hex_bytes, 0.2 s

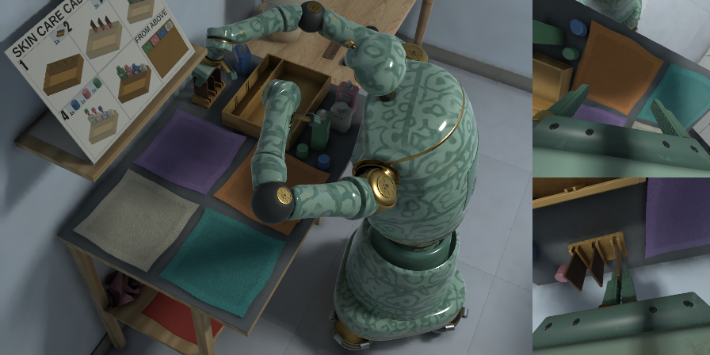R -195 1386 1434, -34 93 16, -44 0 -90, 4. L 45 1294 1074, 0 100 0, -31 0 -95, 110. Base. Camera 1481, 1 79 61, 100 -1 0

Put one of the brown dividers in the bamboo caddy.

7AF7F46C2800800800FFF800800800800800800000800800800
